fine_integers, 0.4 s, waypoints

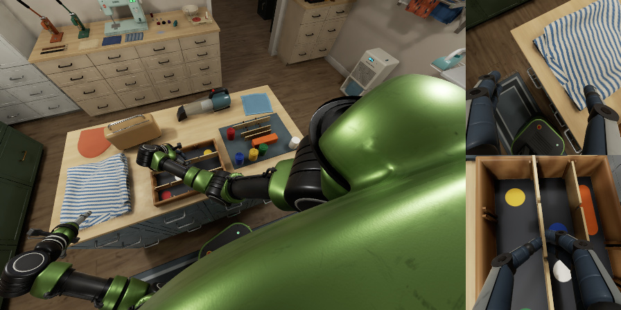R 562 -60 70, -26 -47 -84, -95 29 13, 0, tips 0 -8 144, 12 8 146, -12 7 146. L 466 434 157, 40 31 -86, 63 -77 1, 126, tips 0 75 145, 12 -74 147, -12 -74 147. Base. Head -34 60. Camera 90 -37 845, 41 -28 -87, -56 -83 0
56161,-5968,6973,15865,-20587,3046,0,0,-787,14397,1151,806,14594,-1152,732,14597,46600,43411,15660,-27106,-9711,-7400,12610,0,7517,14543,1152,-7409,14653,-1151,-7409,14653,0,0,0,-5945,10513

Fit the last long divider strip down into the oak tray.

56145,-5961,4225,15895,-20610,3020,0,0,1521,13092,1152,-1289,13483,-1151,-1413,13444,46637,43374,15671,-27101,-9704,-7396,12610,0,7519,14542,1152,-7410,14652,-1151,-7410,14652,-12,6,1,-5934,10511
